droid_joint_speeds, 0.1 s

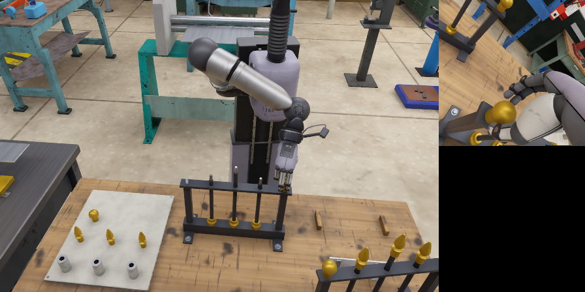R joints 137 24 53 113 88 70 -75, 486 -41 228, -1 0 -100, 91 -41 -1, 38, tips 12 14 105, 20 64 105, 5 65 105, -9 34 55. Torso joints 828. Base. Camera 1177 -276 906, -79 6 -61, 7 100 0

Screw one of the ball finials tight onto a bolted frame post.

[-0.17, 0.67, 0.06, 0.05, 0.17, -0.93, -2.22, 0.53, 0.000, 0.000, 0.000, 0.000, 0.000, 0.000, 0.000, 0.000, 0.000, 0.000, 0.000, 0.000, 0.000, 0.000, 0.000, 0.00]
